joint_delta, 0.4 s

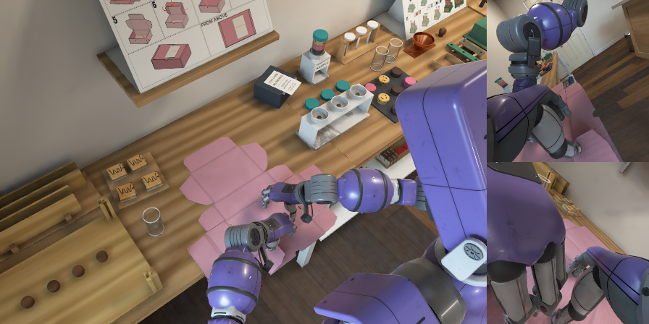R joints 40 24 -57 100 15 -67 39, 442 -17 17, 0 0 -100, 94 35 0, 73, tips 15 4 125, 21 91 126, 4 93 125, -12 94 122. L joints 38 40 -51 103 80 -54 -49, 360 46 37, 2 -17 -98, -9 98 -17, 50, tips 15 -15 124, 21 -80 125, 4 -80 125, -12 -80 122. Torso joints 527. Base. Camera 25 455 1121, 46 -36 -81, -60 -80 2

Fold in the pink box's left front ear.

R485505497505473518509501t500498500i500501500m500498500r500500500 L493554571473655480376473t502477496i500513499m500507499r500503500 B500500500
